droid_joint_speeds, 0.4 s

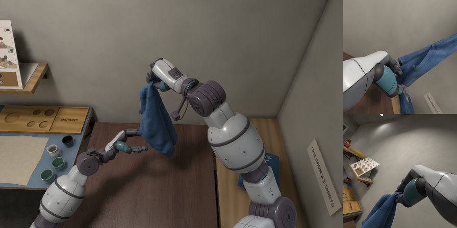R joints 86 54 -19 113 74 -55 9, 758 -242 604, 59 41 -70, 57 40 72, 0, tips 21 43 154, 29 63 155, 7 59 153. L joints 60 17 -37 103 73 -34 55, 719 -183 284, -20 -98 -4, -98 20 -1, 34, tips 21 -31 153, 30 -85 154, 6 -85 154. Torso joints 421. Base. Camera 55 -253 1218, 66 -5 -75, -10 -100 -2

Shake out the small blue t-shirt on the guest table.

[0.00, 0.00, 0.00, 0.00, 0.00, 0.00, 0.00, 1.00, 0.000, 0.000, 0.000, 0.000, 0.000, 0.000, 0.000, 0.000, 0.000, 0.00, -0.07, -0.03, -0.02, -0.11, 0.01, 0.05, 0.71, 0.000, 0.000, 0.000, 0.000, 0.000, 0.000, 0.000, 0.000, 0.000, 0.000, 0.000, 0.000, 0.000]
